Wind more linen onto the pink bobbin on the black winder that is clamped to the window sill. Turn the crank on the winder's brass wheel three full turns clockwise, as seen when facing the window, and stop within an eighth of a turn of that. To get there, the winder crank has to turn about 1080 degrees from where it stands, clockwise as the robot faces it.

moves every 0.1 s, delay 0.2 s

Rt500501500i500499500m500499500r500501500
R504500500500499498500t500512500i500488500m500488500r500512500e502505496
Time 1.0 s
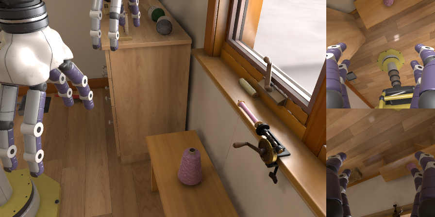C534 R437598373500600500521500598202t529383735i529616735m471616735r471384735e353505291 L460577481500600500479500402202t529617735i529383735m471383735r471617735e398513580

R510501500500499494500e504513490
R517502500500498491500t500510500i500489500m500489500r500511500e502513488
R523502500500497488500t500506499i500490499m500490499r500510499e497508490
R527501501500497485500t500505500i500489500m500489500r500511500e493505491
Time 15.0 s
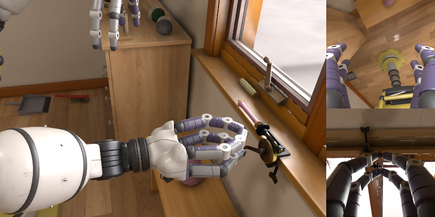C534 R548616386597500523477500597008t530483734i529516735m471509733r471490733e398553293 L460577481500600500479500402202t529617735i529383735m471383735r471617735e398513579

hold
hold
Rt500517493i500475489m500478489r500522490
Rt500506498i500491497m500492497r500508497
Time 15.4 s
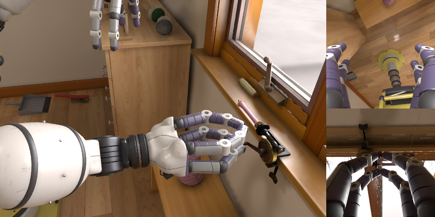C534 R548614386597500523477500597008t530483734i529516735m471509733r471490733e398552293 L460577481500600500479500402202t529617735i529383735m471383735r471617735e398513580

Rt500499500i500501500m500501500r500499500
Rt500497500i500503500m500503500r500497500
Rt500495500i500505500m500505500r500495500
Rt500492499i500508499m500512500r500489500
Ri500506500m500512501
Rt500498500i500503500r500492501
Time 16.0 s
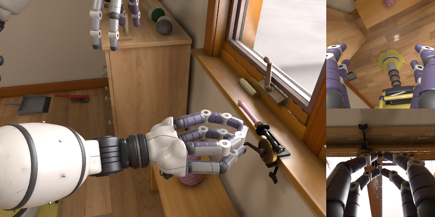C534 R548614386597500524476500597015t530479735i529519735m471512734r471486734e397552293 L460577481500600500479500402202t529617735i529383735m471383735r471617735e398513580

Rt500497500i500505500m500509500r500491500
R496500499t500494501i500508500m500510500r500490501
R491500498t500495500i500506500m500507500r500493500
R484500496t500491500i500509500m500510500r500490500
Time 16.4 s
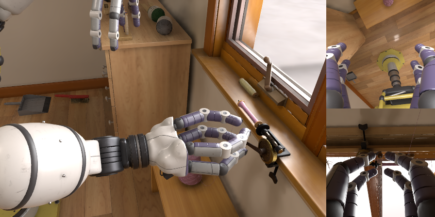C534 R548614386597500524476500597026t530474734i529525735m471523735r471477734e397552293 L460577481500600500479500402202t529617735i529383735m471383735r471617735e398513580

R477500495t500495500i500505500m500506500r500494500
R471500493t500490500i500510500m500511500r500489500
R468501493t500495500i500506500m500506500r500495500
R468500493t500490500i500511500m500511500r500490500e482497484
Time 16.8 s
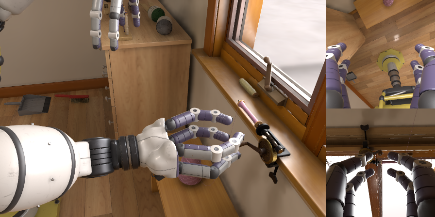C534 R541614385597500523477500597046t530464735i529535735m471535734r471464734e394552289 L460577481500600500479500402202t529617735i529383735m471383735r471617735e398513580

R469500493
R470500493r500494500
R474501494m500502500
R479501496
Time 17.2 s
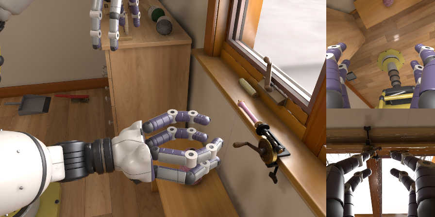C534 R526614381597500523477500597066t530454735i529546735m471546735r471455734e386551281 L460578481500600500479500402202t529617735i529383735m471383735r471617735e398513580

R485500497
R493500498
hold
hold
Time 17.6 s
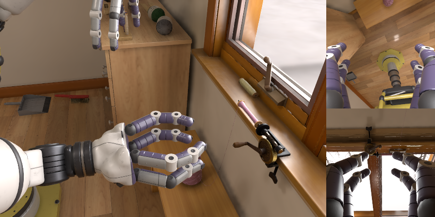C534 R517614379597500523477500597070t530453735i529548735m471548735r471452734e380551276 L460577481500600500479500402202t529617735i529383735m471383735r471617735e398513580

hold
hold
hold
hold
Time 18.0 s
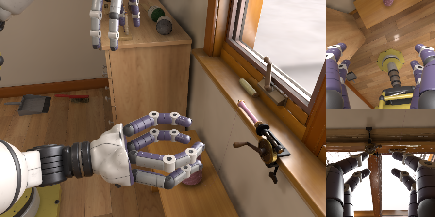C534 R516614379597500524476500597070t530453735i529548735m471548735r471452734e379552276 L460577481500600500479500402202t529617735i529383735m471383735r471617735e398513580

hold
hold
hold
hold
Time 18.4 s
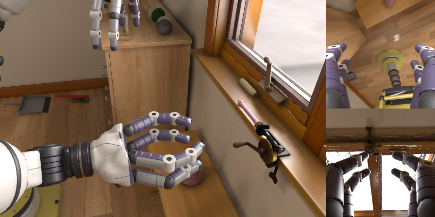C534 R516614379597500524476500597070t530453735i529548735m471548735r471452734e379552276 L460577481500600500479500402202t529617735i529383735m471383735r471617735e398513580

hold
hold
hold
hold
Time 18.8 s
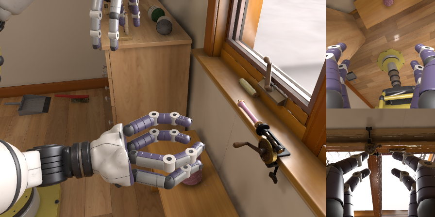C534 R516614379597500524476500597070t530453735i529548735m471548735r471452734e379552276 L460577481500600500479500402202t529617735i529383735m471383735r471617735e398513580

done
